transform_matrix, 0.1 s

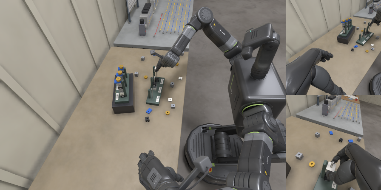R 541 -177 138, 42 -4 -90, -8 -100 0, 11, tips 16 27 125, 16 60 126, 7 45 63, -10 43 55, -22 42 51. L 436 484 334, -21 -37 -90, -87 50 0, 96, tips 15 12 123, 21 -106 124, 4 -106 125, -13 -107 122, -28 -104 102. Base. Camera 432 637 871, 17 -61 -77, -98 -18 -8
right matrix: 0.902 -0.077 0.425 0.541 -0.069 -0.997 -0.035 -0.177 0.426 0.003 -0.905 0.138; gripper: 0.011; thumb: 0.016 0.027 0.125; index: 0.016 0.060 0.126; middle: 0.007 0.045 0.063; ring: -0.010 0.043 0.055; little: -0.022 0.042 0.051
left matrix: -0.451 -0.866 -0.215 0.436 -0.784 0.500 -0.367 0.484 0.426 0.003 -0.905 0.334; gripper: 0.096; thumb: 0.015 0.012 0.123; index: 0.021 -0.106 0.124; middle: 0.004 -0.106 0.125; ring: -0.013 -0.107 0.122; little: -0.028 -0.104 0.102
base: 0.000 0.000 0.000

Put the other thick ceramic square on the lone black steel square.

right matrix: 0.903 -0.077 0.424 0.540 -0.069 -0.997 -0.035 -0.178 0.425 0.002 -0.905 0.090; gripper: 0.000; thumb: 0.018 0.044 0.120; index: 0.018 0.044 0.120; middle: 0.006 0.045 0.063; little: -0.021 0.042 0.051
left matrix: -0.451 -0.866 -0.215 0.436 -0.784 0.500 -0.368 0.484 0.426 0.003 -0.905 0.334
